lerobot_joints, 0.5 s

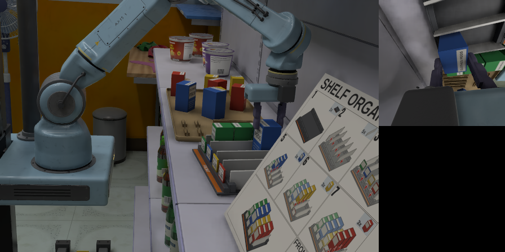R joints -6 37 -45 88 7 77 17, 563 -208 100, 2 -1 -100, -99 -10 -1, 43. Torso joints 542. Base. Camera 251 -1194 413, 11 94 -31, 99 -10 6
{"j1.pos": -5.9, "j2.pos": 37.1, "j3.pos": -45.4, "j4.pos": 88.3, "j5.pos": 6.5, "j6.pos": 77.3, "j7.pos": 17.2, "grip.pos": 60, "t1.pos": 541.9, "forward.pos": 0.0, "left.pos": 0.0, "turn_left.pos": 0.0}

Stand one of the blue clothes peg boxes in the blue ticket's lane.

{"j1.pos": -5.8, "j2.pos": 37.7, "j3.pos": -45.1, "j4.pos": 89.0, "j5.pos": 7.4, "j6.pos": 76.0, "j7.pos": 17.4, "grip.pos": 59, "t1.pos": 541.8, "forward.pos": 0.0, "left.pos": -0.2, "turn_left.pos": 0.0}
